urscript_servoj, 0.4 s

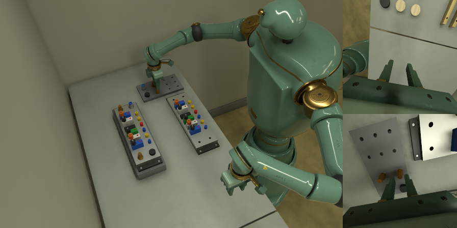R joints 65 51 -55 87 108 -117 -119, 533 -355 874, 0 0 -100, -11 99 0, 26. L joints 78 73 -61 116 132 -125 2, 424 367 982, 0 0 -100, 99 11 0, 36. Torso joints 292. Camera 722 759 1920, -15 -64 -75, -96 28 -5
servoj([1.1422, 0.8883, -0.9672, 1.5155, 1.8908, -2.0453, -2.0702]) # right
rq_move(196) # right
servoj([1.3595, 1.2689, -1.0686, 2.0208, 2.2971, -2.1774, 0.0263]) # left
rq_move(172) # left
set_torso([0.292])

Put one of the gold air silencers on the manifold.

servoj([1.0995, 0.8760, -0.9376, 1.5070, 1.8522, -2.0301, -2.0901]) # right
rq_move(173) # right
servoj([1.3635, 1.2702, -1.0683, 2.0224, 2.3021, -2.1809, 0.0294]) # left
set_torso([0.290])
